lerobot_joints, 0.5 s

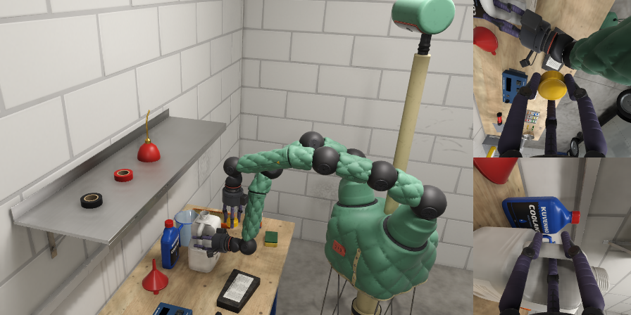R joints 26 57 43 62 26 -80 40, 612 -473 169, 62 -77 -17, 48 20 85, 36. L joints -43 77 6 42 -16 70 141, 529 -305 341, 0 0 -100, -100 -1 0, 46. Torso joints 545. Camera 1197 903 1230, -45 -80 -40, -88 48 3
{"right_j1.pos": 26.4, "right_j2.pos": 57.1, "right_j3.pos": 43.0, "right_j4.pos": 61.8, "right_j5.pos": 25.6, "right_j6.pos": -79.7, "right_j7.pos": 39.8, "right_grip.pos": 35, "left_j1.pos": -43.2, "left_j2.pos": 76.7, "left_j3.pos": 5.8, "left_j4.pos": 42.1, "left_j5.pos": -15.5, "left_j6.pos": 70.2, "left_j7.pos": 141.2, "left_grip.pos": 45, "t1.pos": 545.2}

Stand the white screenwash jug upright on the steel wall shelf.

{"right_j1.pos": 28.4, "right_j2.pos": 48.6, "right_j3.pos": 47.1, "right_j4.pos": 69.9, "right_j5.pos": 17.9, "right_j6.pos": -81.1, "right_j7.pos": 41.8, "right_grip.pos": 0, "left_j1.pos": -43.3, "left_j2.pos": 76.0, "left_j3.pos": 6.2, "left_j4.pos": 42.8, "left_j5.pos": -15.6, "left_j6.pos": 69.7, "left_j7.pos": 141.4, "left_grip.pos": 35, "t1.pos": 545.3}
